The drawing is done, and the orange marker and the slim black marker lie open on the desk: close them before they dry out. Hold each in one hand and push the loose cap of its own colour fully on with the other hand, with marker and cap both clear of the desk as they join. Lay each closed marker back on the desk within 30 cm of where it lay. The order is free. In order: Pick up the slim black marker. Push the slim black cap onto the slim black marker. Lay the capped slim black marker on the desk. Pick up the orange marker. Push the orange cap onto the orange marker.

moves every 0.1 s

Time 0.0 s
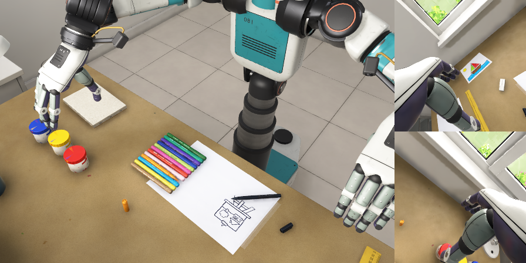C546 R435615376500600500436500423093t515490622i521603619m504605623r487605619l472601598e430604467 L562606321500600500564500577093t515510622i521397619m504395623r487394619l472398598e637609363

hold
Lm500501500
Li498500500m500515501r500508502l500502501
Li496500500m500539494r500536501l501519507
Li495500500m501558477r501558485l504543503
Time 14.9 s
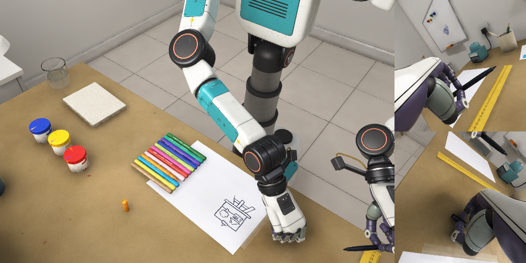C546 R553684343500600500551500414000t518538603i519557603m507534582r491531575l482531566e497615429 L591658319489587452480545587000t518462604i519445603m507467570r492471564l483469557e655577379

R501491501m500499496r500499496l502500496
R500490500m500499496r500499496l501499496
R500486500m500499496r500499496l500499496
R500483500m500499496r500499496l500499496
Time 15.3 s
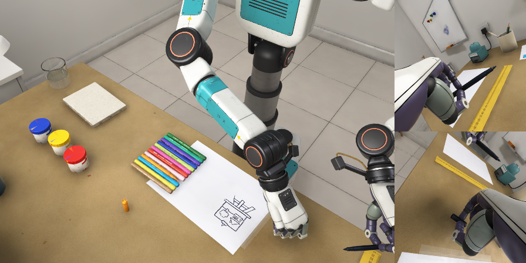C546 R553679343500600500551500414000t518538603i519557603m507533578r492529571l484530561e495613429 L591658319489587452480545587000t518462604i519445603m507467570r492471564l483469557e655577379

R500488500m500499496r500499496
Rm500499496r500499496l501501498
Rm500500496r500500496
hold
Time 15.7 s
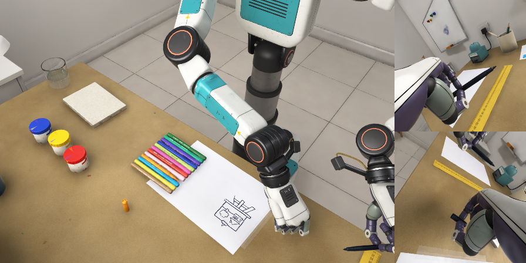C546 R553676343500600500551500414000t518538603i519557603m507532573r492528566l484531557e494613429 L591658319489587452480545587000t518462604i519445603m507467570r492471564l483469557e655577379

R499496501501501500500
R490481502506505500500m500500498r500500497e490488495
R480467503511509500500e483480492
R471469504514511500500
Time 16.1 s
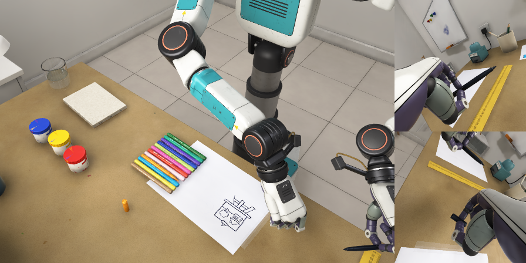C546 R549669344500600508545507411000t518538603i519557603m507532570r492528565l484531557e489608427 L591658319489587452480545587000t518462604i519445603m507467570r492471564l483469557e655577379

R467479505515511500500 L497499503
R465484505515511500500e485478494 L485499514
R465485505515512501500e486476493 L471500525
R463485505516512501500e489480496 L464500531
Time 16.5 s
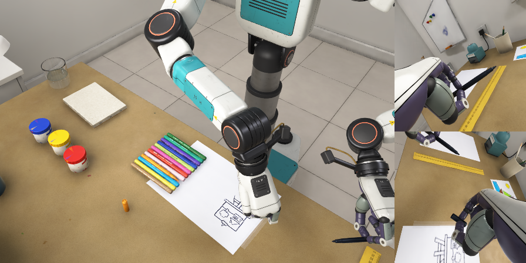C546 R534661347504595529529527408000t518538603i519557603m507532570r492528565l484531557e483600425 L585657325489587452480545587000t518462604i519445603m507467570r492471564l483469557e655586382

R465486505515512500500 L463500532
R475487505513510500500 L463499531
R485490505511508500500e500488495 L463500532500500501500e481547514
R494493503507505500500e501490496 L463500532e476545513
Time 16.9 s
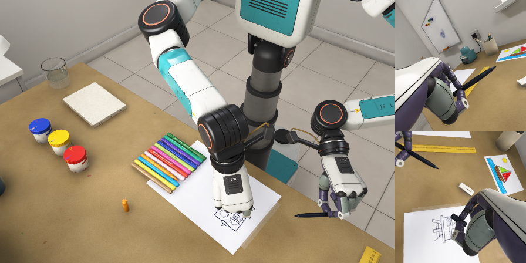C546 R524656350510589545516543411000t518538603i519557603m507532570r492528565l484531557e481594424 L571657337489587452480545587000t518462604i519445603m507467570r492471564l483469557e650608390

R498497501 L464500530e473543513
L465500525e470539511
L468499518e471532508
L480499509
